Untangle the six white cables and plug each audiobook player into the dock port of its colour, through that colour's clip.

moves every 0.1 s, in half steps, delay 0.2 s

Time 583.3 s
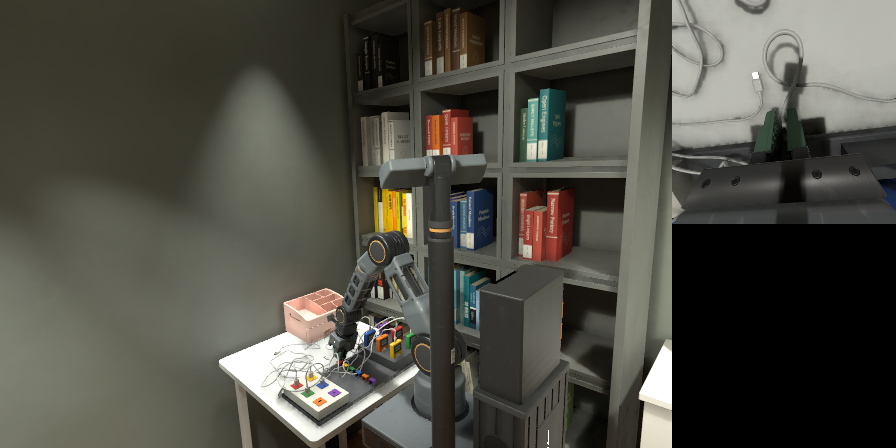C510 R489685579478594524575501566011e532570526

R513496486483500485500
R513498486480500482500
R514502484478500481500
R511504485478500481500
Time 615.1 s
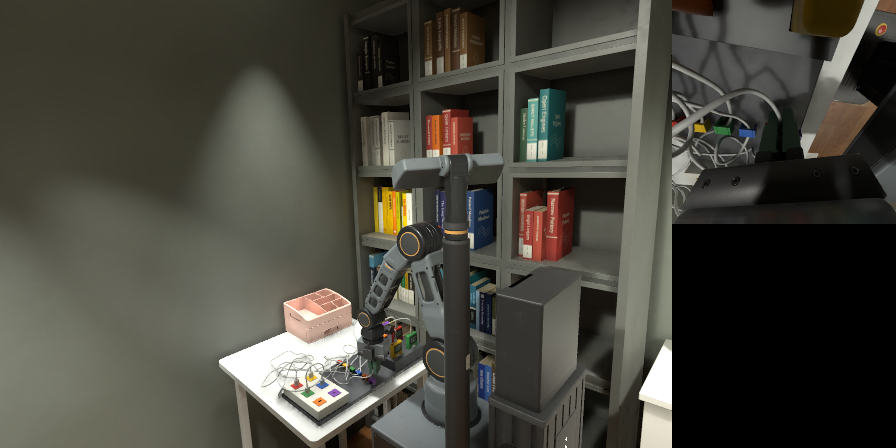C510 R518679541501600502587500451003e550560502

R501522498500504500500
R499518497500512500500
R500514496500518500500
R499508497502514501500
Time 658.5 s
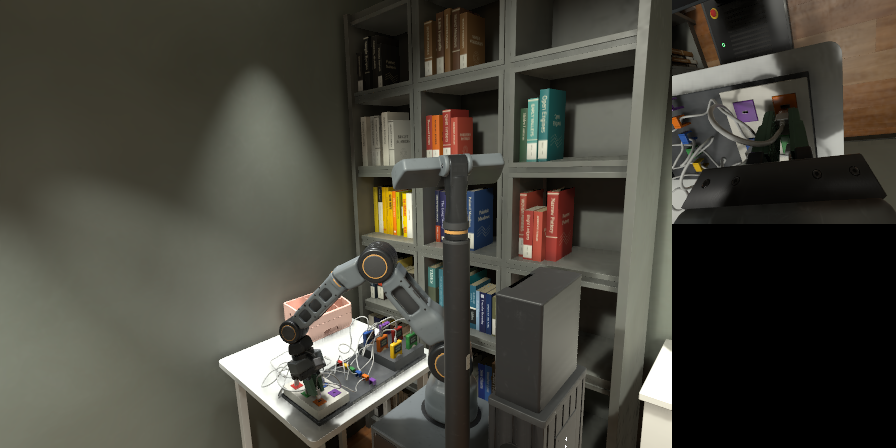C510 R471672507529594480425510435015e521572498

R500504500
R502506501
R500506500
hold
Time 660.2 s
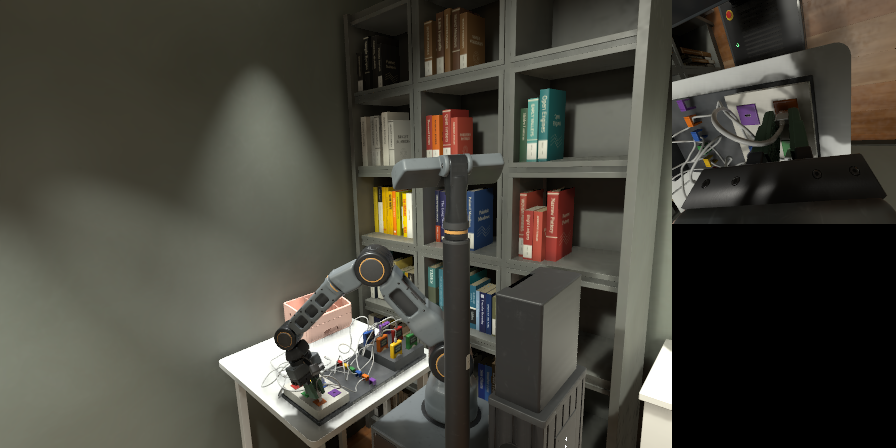C510 R472673506536592486426519436015e518573497

R499502497
R495504497
R495504497499500502500
R496504498493500510500
R500506500487500518500
R501504503482500520500
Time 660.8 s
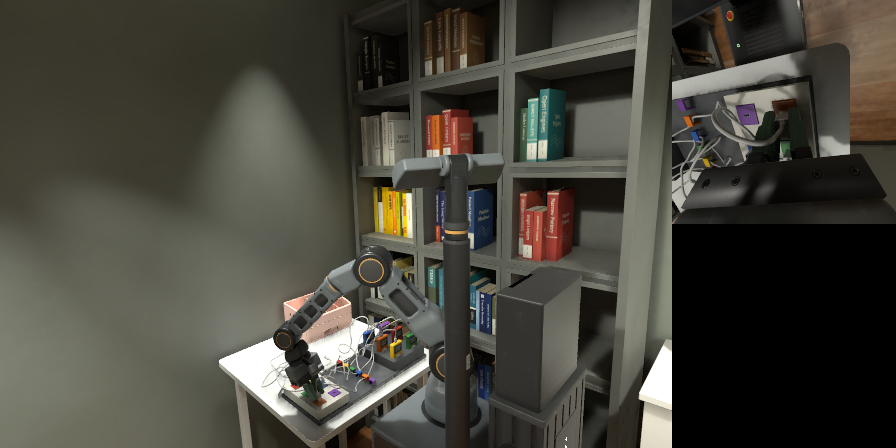C510 R472673505536592486426519436015e517574497

R501502503484500519500
R501502503490500513500
hold
R500502500
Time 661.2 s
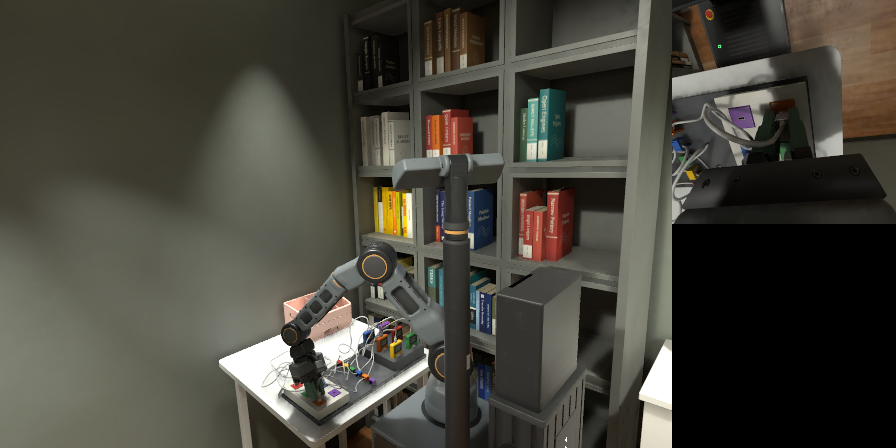C510 R472674506525594476424503435015e521572499

R500504500
hold
hold
hold
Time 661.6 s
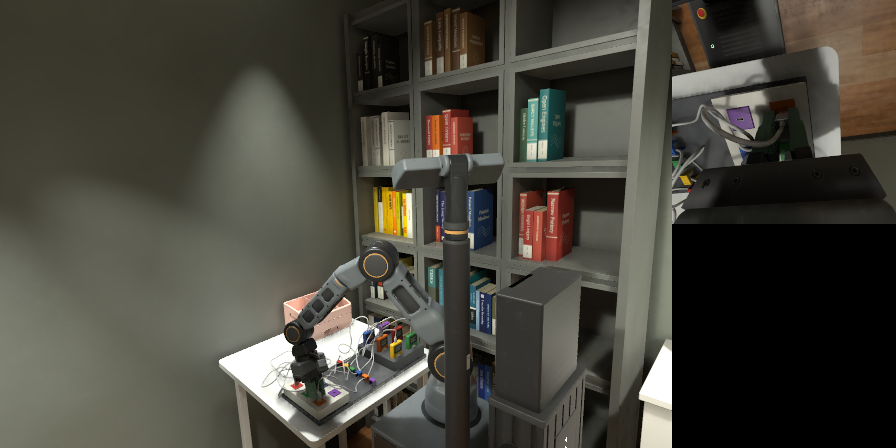C510 R472674506522594474424500435015e521571499

R500506500
R500510500
R500514500
R500518500
R499520502
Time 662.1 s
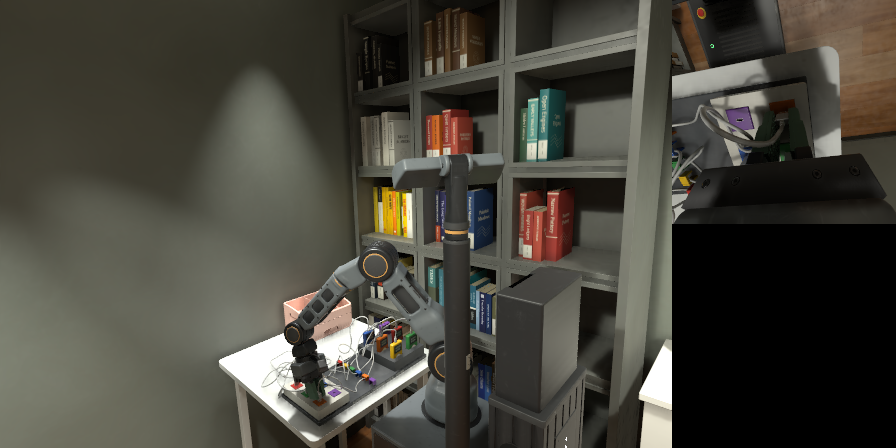C510 R472675506522594474424500435015e521571499

R499522502
hold
hold
hold
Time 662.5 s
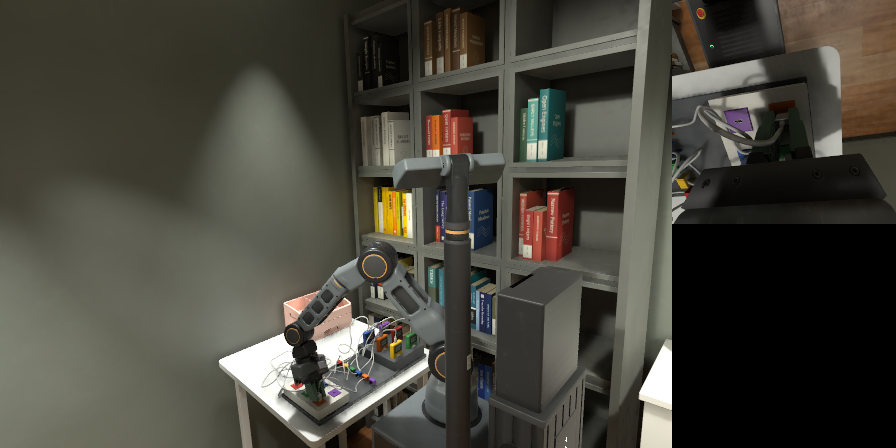C510 R472676506522594474424500435015e520572500

hold
R499510502
R499506502
R499502502
R499498502
hold
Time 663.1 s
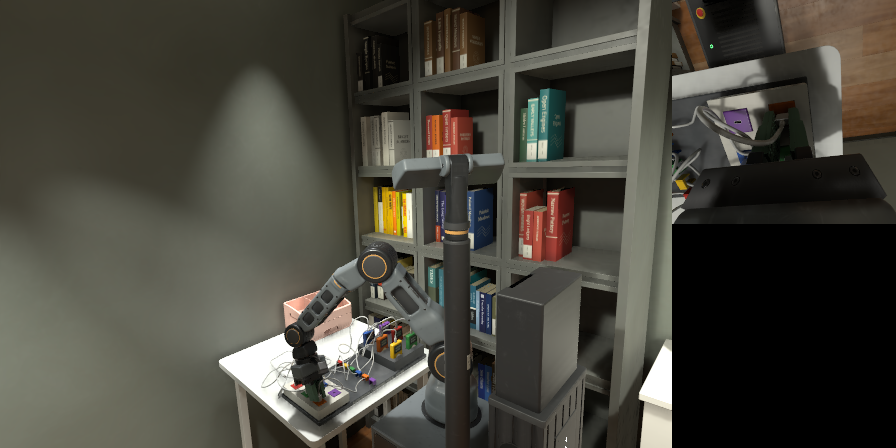C510 R472676506522594474424500435015e520572500

hold
hold
hold
R499500502500500500525
hold
R499498502
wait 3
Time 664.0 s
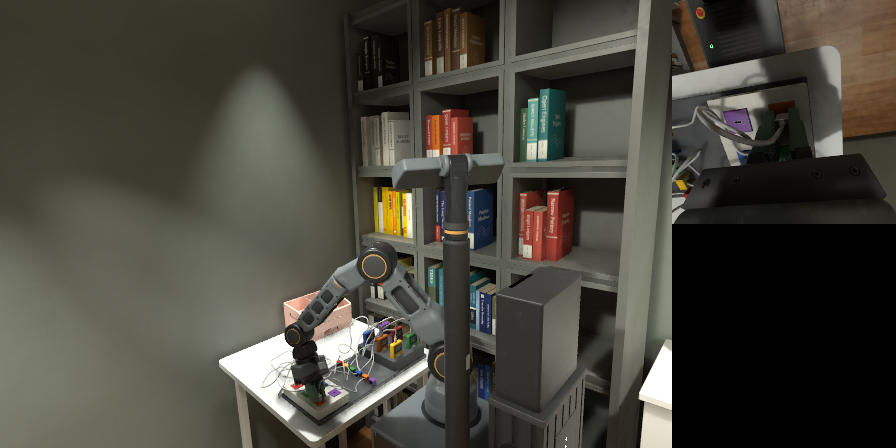C510 R472676506522594474424500435016e521572499

hold
hold
hold
R500478500
R500456500
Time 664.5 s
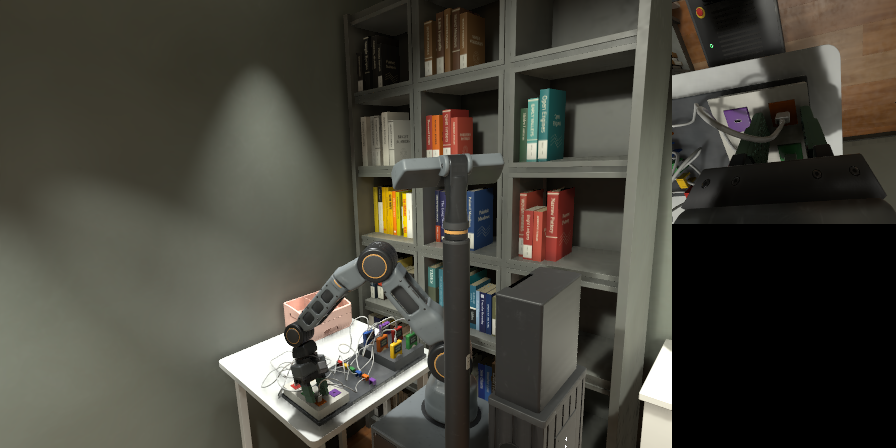C510 R472676506522594474424500435040e521572499

R500440500
R500438500
R500430500
R500424500
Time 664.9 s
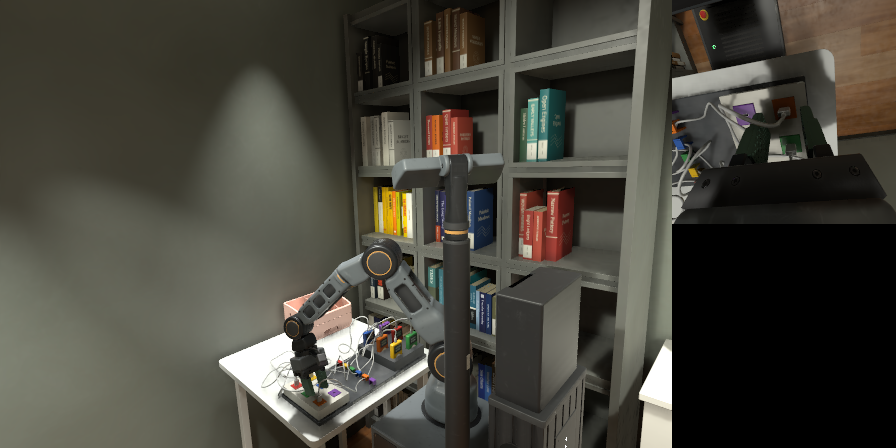C510 R472668506522594474424500435040e524569498

R500420500
R500420500
R500422500
R500428500
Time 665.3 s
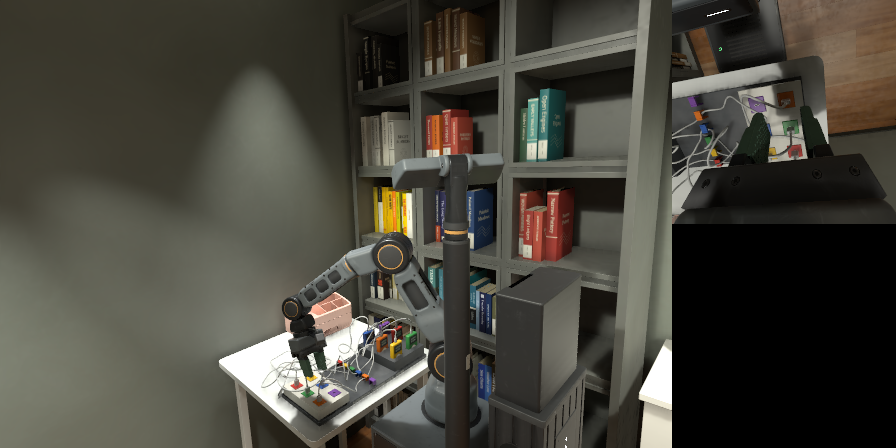C510 R472653506522594474424500435040e532565496

R500454500
hold
R500500500
hold
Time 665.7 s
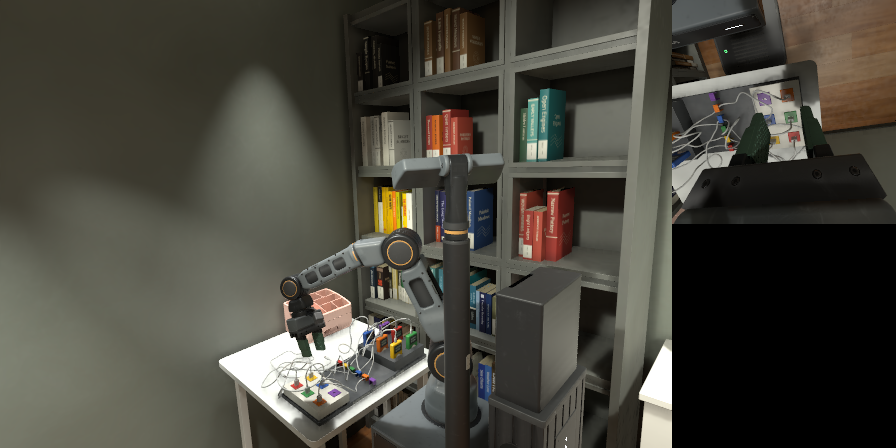C510 R472639506522594474424500435040e537562494

hold
R505504551502502501486
R511506600504502502500
R514508628506506505500
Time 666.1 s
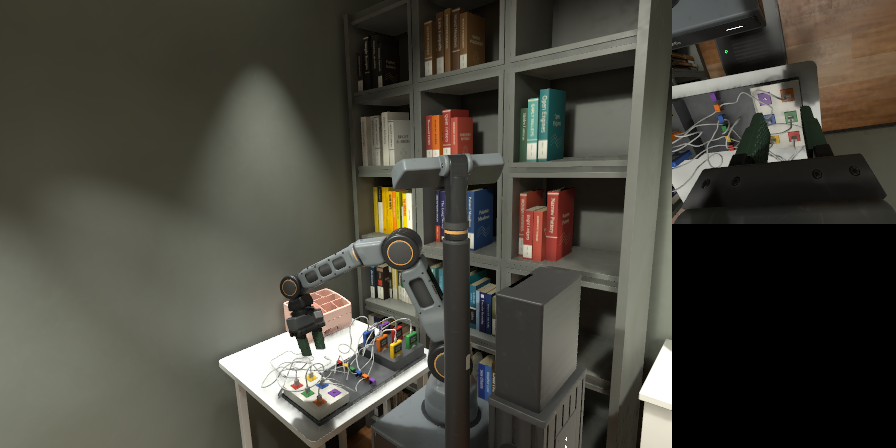C510 R472639506522594474424500435040e537562494

R511506624510508507500
R509506628514508509500
R511508629514508509500
R512508627514508509500
